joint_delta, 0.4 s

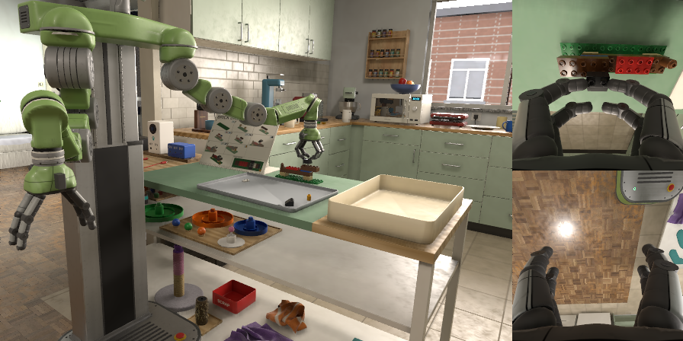R joints 36 -38 88 67 109 161 -17, 353 -394 97, 0 0 -100, 0 100 0, 126, tips 18 -74 147, 18 74 147, -18 74 147, -18 -74 147. L joints 68 58 1 45 133 127 68, 306 777 96, -1 5 -100, -100 -2 1, 25, tips 18 20 132, 18 -21 131, -18 -15 129, -18 14 129. Torso joints 667. Base. Camera 1162 -743 407, -59 78 -21, 79 61 3

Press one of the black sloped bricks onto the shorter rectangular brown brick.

L496501498496490499502486t500495498i500506498m500500500r500500500 B500500500
